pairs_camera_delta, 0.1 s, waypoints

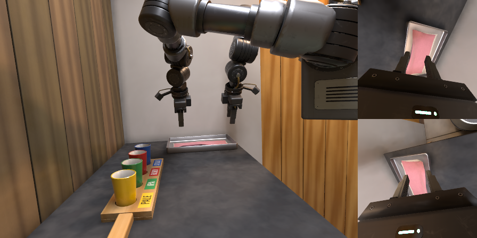R 225 -6 912, 5 84 54, 3 54 -84, 45. L 9 7 915, 5 84 54, -3 -54 84, 40. Base. Camera 266, -7 -99 -12

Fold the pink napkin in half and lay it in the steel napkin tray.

R: position x=+9 y=-17 z=-9 rotation rx=-0.1 ry=+0.2 rz=-0.5 grip=+45 | L: position x=+8 y=-17 z=-9 rotation rx=-0.3 ry=+0.2 rz=-0.3 grip=+48 | base forward=+0 left=+0 turn_left=+0.0
